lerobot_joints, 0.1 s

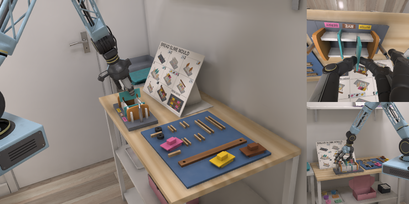R joints 12 33 20 118 -60 19 2, 719 19 119, 34 -9 -94, 52 85 10, 0, tips 0 -12 175, 30 95 176, 0 10 177, -30 95 176. Torso joints 495. Camera -215 -858 633, 71 57 -42, 58 -81 -11
{"j1.pos": 11.5, "j2.pos": 33.3, "j3.pos": 19.5, "j4.pos": 118.3, "j5.pos": -60.4, "j6.pos": 19.5, "j7.pos": 1.6, "grip.pos": 0, "thumb_x.pos": 0.0, "thumb_y.pos": -12.3, "thumb_z.pos": 174.6, "index_x.pos": 30.3, "index_y.pos": 94.9, "index_z.pos": 176.0, "middle_x.pos": 0.0, "middle_y.pos": 10.1, "middle_z.pos": 176.9, "ring_x.pos": -30.3, "ring_y.pos": 95.0, "ring_z.pos": 176.0, "t1.pos": 495.2}

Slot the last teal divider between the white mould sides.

{"j1.pos": 10.8, "j2.pos": 34.4, "j3.pos": 18.6, "j4.pos": 118.3, "j5.pos": -63.3, "j6.pos": 18.7, "j7.pos": 4.5, "grip.pos": 0, "thumb_x.pos": 0.0, "thumb_y.pos": 10.2, "thumb_z.pos": 162.6, "index_x.pos": 30.3, "index_y.pos": 94.7, "index_z.pos": 176.0, "middle_x.pos": 0.0, "middle_y.pos": -25.3, "middle_z.pos": 155.9, "ring_x.pos": -30.3, "ring_y.pos": 94.8, "ring_z.pos": 176.1, "t1.pos": 495.1}
